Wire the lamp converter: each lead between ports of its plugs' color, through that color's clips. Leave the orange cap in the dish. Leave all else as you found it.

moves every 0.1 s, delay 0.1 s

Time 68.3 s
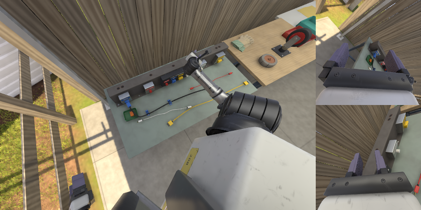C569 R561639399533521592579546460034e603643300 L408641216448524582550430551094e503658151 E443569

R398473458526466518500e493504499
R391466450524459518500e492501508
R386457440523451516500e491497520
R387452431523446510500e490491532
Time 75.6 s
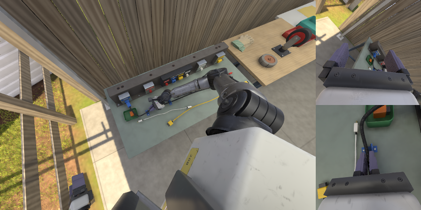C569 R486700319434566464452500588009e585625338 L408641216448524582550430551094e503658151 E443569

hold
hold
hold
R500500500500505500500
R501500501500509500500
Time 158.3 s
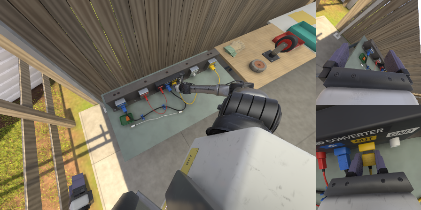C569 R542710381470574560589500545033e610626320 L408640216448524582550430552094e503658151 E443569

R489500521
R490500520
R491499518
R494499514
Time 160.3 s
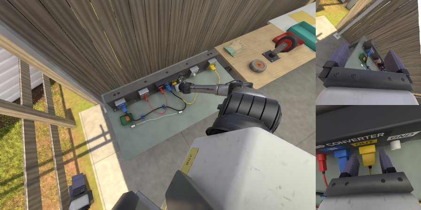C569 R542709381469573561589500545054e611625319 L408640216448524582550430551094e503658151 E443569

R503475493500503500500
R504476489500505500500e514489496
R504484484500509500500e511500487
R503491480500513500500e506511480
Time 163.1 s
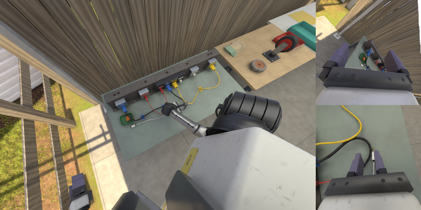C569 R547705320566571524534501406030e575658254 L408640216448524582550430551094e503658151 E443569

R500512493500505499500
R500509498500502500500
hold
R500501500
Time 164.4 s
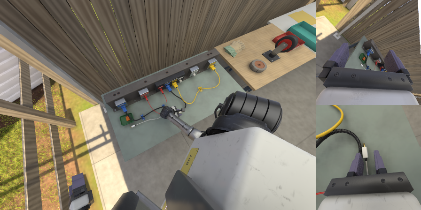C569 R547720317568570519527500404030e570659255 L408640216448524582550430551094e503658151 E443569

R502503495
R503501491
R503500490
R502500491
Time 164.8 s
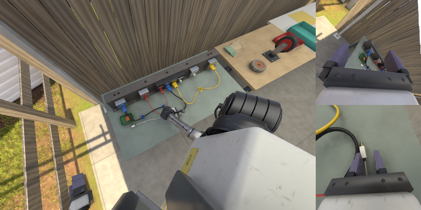C569 R548721314568571519527500404030e571658252 L408640216448524582550430551094e503658151 E443569

R502500492
hold
hold
hold
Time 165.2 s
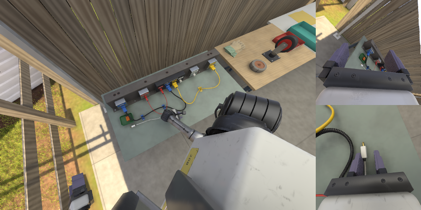C569 R549721312568571519527500404030e571658251 L408640216448524582550430551094e503658151 E443569

R499500503500501500500
R498500506500502500500
R498499507500502500500
R499499506500502500500
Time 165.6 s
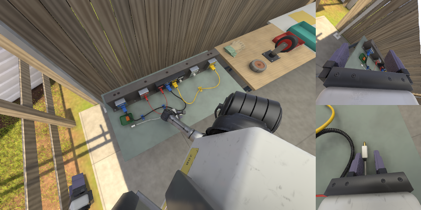C569 R548721313568571518525500403030e570658252 L408640216448524582550430551094e503658151 E443569

R503500504
R506500504
R510500503
R511500503
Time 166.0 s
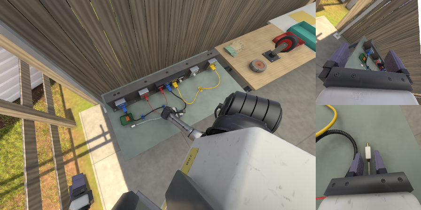C569 R549721315569571517524500403030e571658253 L408640216448524582550430551094e503658151 E443569

R511500502
R509500502500500499500
hold
hold
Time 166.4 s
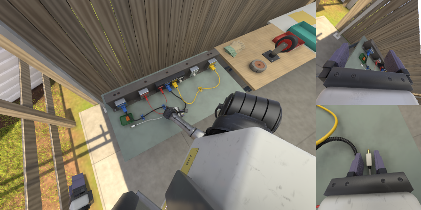C569 R554721316569570517524500403030e573658253 L408640216448524582550430551094e503658151 E443569

hold
R500500500500500500470
hold
hold
hold
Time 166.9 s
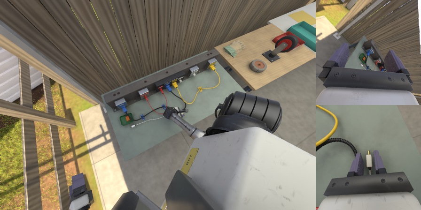C569 R554721316569570517524500403019e573658253 L408640216448524582550430551094e503658151 E443569

hold
hold
hold
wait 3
R500487500
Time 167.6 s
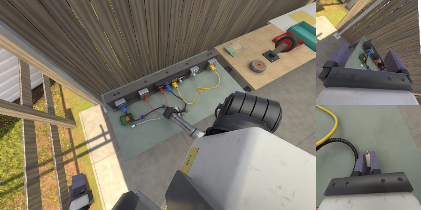C569 R554721316569570517524500403013e573658253 L408640216448524582550430551094e503658151 E443569

R500474500
R503465500500499500500
R508463500500498500500
R520467502500495500500
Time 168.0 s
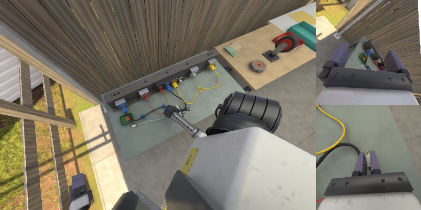C569 R556707316568571518526500403013e578656251 L408640216448524582550430551094e503658151 E443569

R533473503500491499500
R547481505500487498500
R554487506501484498500
R558492508501483498500
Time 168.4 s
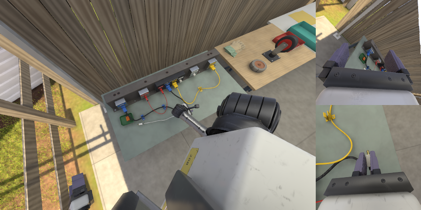C569 R572700318566569529541500409013e597649248 L408640216448524582550430551094e503658151 E443569

R558495509502484498500
R557497510502484497500
R557499511502484497500
R557499513502485497500
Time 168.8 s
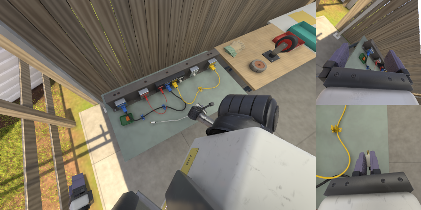C569 R599698322559566548563500423013e619633247 L408640216448524582550430551094e503658151 E443569

R557498515503485497500
R555497518503485497500
R555498520503485497500
R552498524504485498500
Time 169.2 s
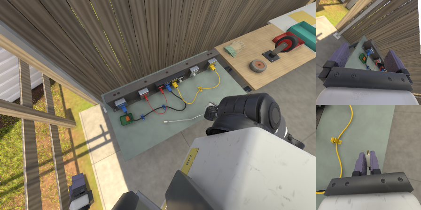C569 R619698329551561560577500436013e634618251 L408640216448524582550430551094e503658151 E443569

R549498528503485498500e514480506
R542498534503485498500e502496499
R534499539503485498500e494509498
R520499545503485499500e494514510
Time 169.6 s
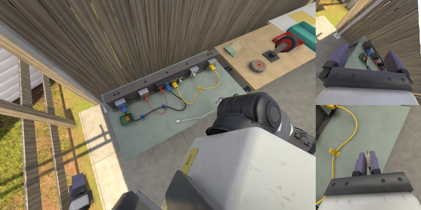C569 R637697343538557573589500454013e636614252 L408640216448524582550430551094e503658151 E443569

R506499551503484499500e498511525
R489498554502483500500e500508536
R476499552501483500500e500505540
R466500546500483500500
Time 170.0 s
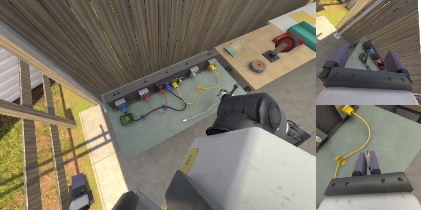C569 R635697364520555581597500476013e636618265 L408640216448524582550430551094e503658151 E443569

R461501541499482500500
R461501535496481500500
R462502531494481500500
R465502526493481500500
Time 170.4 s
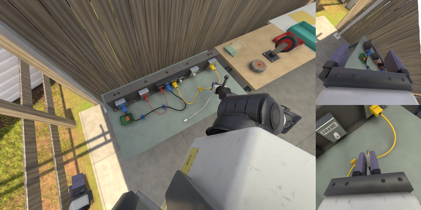C569 R619697379498559581600500502013e636615283 L408640216448524582550430551094e503658151 E443569

R467504523492481499500
R468508523492481499500
R468512525493481498500
R470519526494483498500
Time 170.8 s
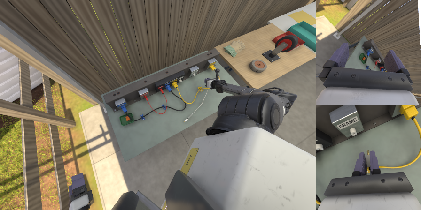C569 R606700389478567571596500529013e633612302 L408640216448524582550430551094e503658151 E443569

R473524525495486498500
R478522524497490499500
R483517521499493500500
R490510516499497500500
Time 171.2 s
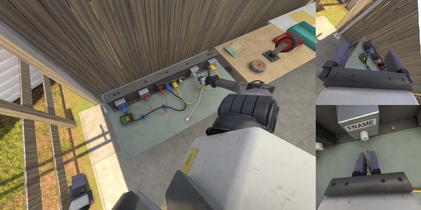C569 R596710400467570563589501545013e622620312 L408640216448524582550430551094e503658151 E443569

R494504510
R498500506
hold
R500500500
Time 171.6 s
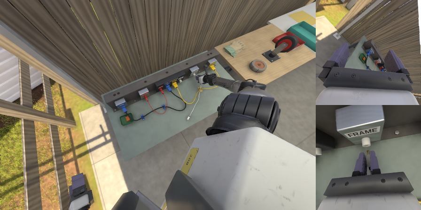C569 R595710403468571563589501545013e619621315 L408640216448524582550430551094e503658151 E443569

hold
hold
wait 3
R498500504500499499500
R496500507
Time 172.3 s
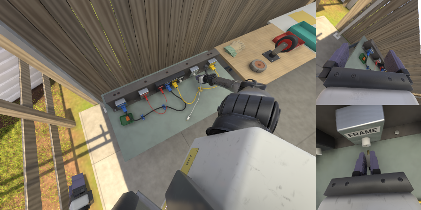C569 R594710403468571563589500545013e619621316 L408640216448524582550430551094e503658151 E443569

R494499511500499499500
R493500511
R493500513
R493500515
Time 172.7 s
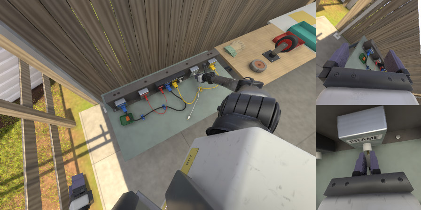C569 R592710406468571562589500546013e616621320 L408640216448524582550430551094e503658151 E443569

R492500517
R490500520
R491500518
R492499517
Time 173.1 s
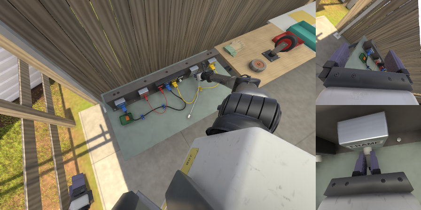C569 R591710409468573560589500546013e613619323 L408640216448524582550430552094e503657151 E443569

R495499513
R497499507
R499499502
R501499499
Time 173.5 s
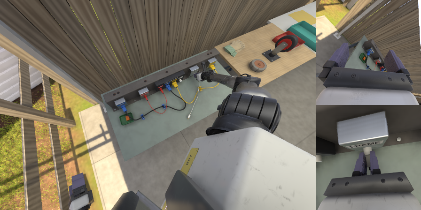C569 R592710408469572562589500546013e615620321 L408640216448524582550430551094e503658151 E443569

R501499498
hold
hold
R501499499501500500521
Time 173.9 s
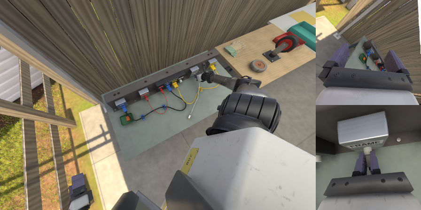C569 R592710408468571562589499546013e615621320 L408640216448524582550430551094e503658151 E443569

R500499499
hold
hold
hold
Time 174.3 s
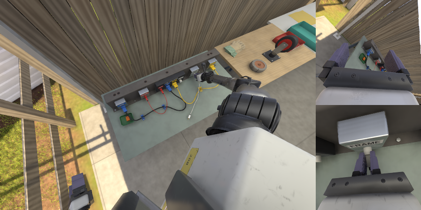C569 R592710408469571563589499546024e615621320 L408640216448524582550430551094e503658151 E443569

hold
R500500500
hold
hold
hold
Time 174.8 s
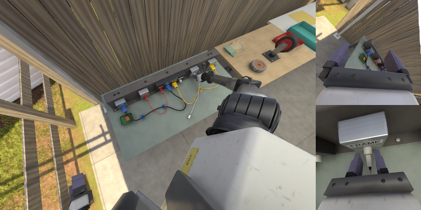C569 R592710408468571563589499546034e615621320 L408640216448524582550430551094e503658151 E443569

R502490498
R502480495500499500500
R503475491500497500500
R501477487500495501500
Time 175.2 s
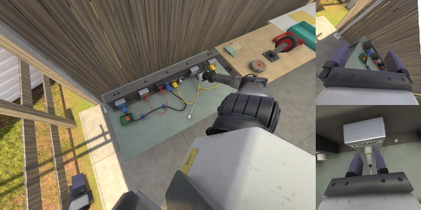C569 R592703406467571563588499547034e621614320 L408640216448524582550430551094e503658151 E443569

R497484479500490501500
R494491475500485500500
R493497472500482500500
R491500472501481501504
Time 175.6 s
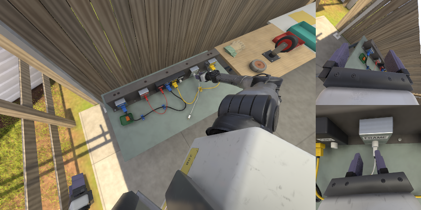C569 R590698396456571555578499563034e628610313 L408640216448524582550430551094e503658151 E443569

R491501471501480502500
R490500471501480502500
R491499472502480502500
R491499472502481502500
